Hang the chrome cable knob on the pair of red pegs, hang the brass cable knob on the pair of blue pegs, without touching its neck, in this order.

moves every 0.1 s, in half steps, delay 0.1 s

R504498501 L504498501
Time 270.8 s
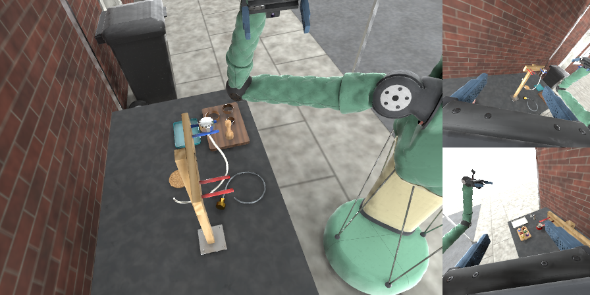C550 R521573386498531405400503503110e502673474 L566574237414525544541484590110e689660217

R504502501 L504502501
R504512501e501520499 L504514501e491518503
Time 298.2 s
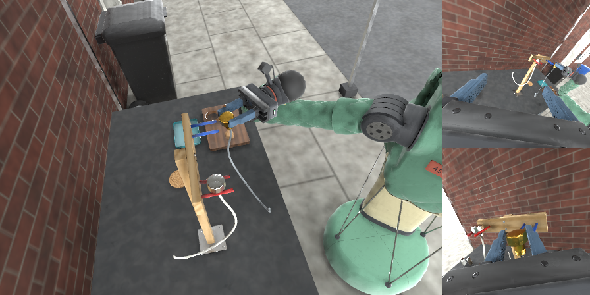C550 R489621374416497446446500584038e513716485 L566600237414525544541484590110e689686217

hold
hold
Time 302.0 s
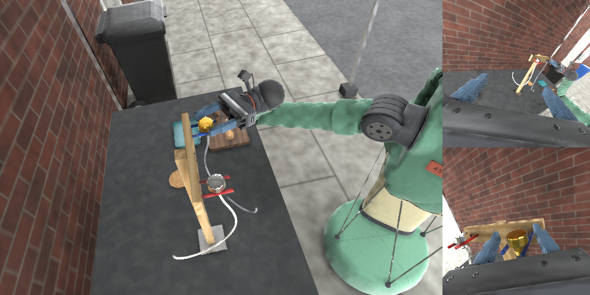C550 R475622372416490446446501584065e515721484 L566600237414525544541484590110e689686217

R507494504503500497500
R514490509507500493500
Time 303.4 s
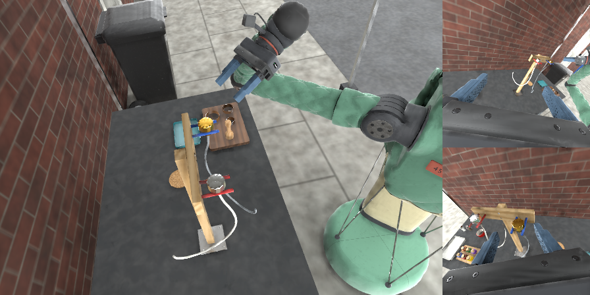C550 R492605383427549452445500584069e507673488 L566600237414525544541484590110e689686217

hold
hold
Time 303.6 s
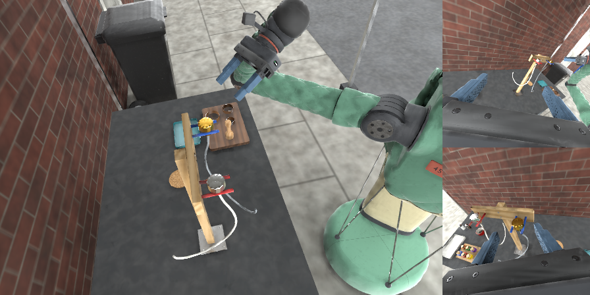C550 R492605384428550453445499584069e507671489 L566600237414525544541484590110e689686217

hold
hold
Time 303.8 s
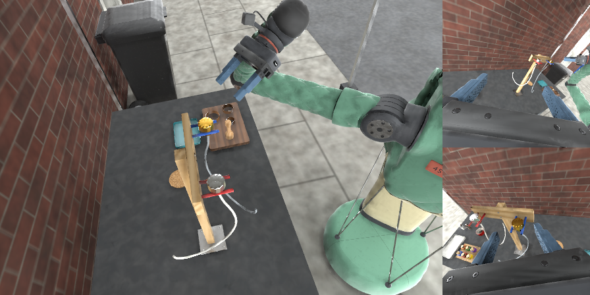C550 R492605384427550453445499584069e507671489 L566600237414525544541484590110e689686217

hold
hold
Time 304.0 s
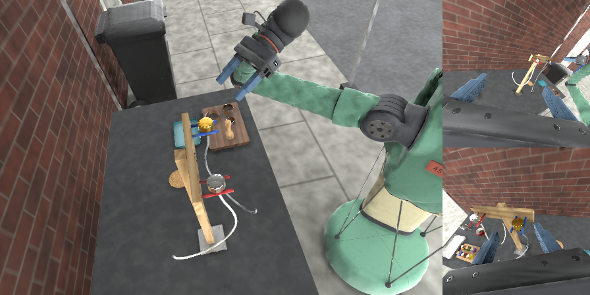C550 R492605383427550453445499584069e507671489 L566600237414525544541484590110e689686217

hold
hold
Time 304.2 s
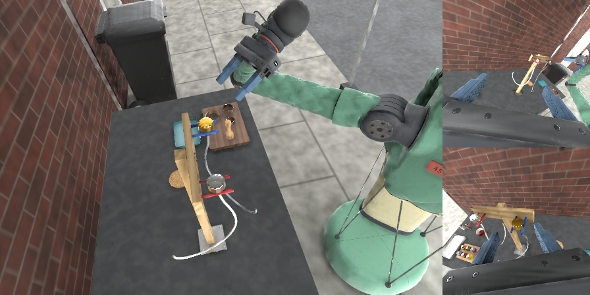C550 R492605383427550453445499584069e507671489 L566600237414525544541484590110e689686217

hold
hold
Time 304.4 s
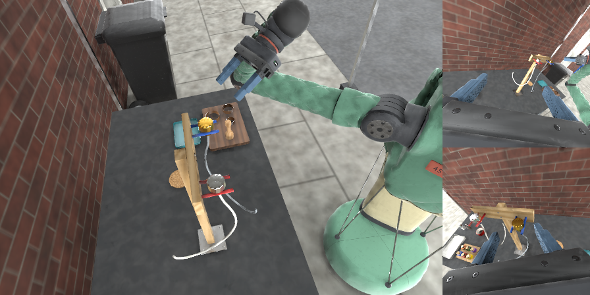C550 R492605383427550453445499584069e507671489 L566600237414525544541484590110e689686217

done
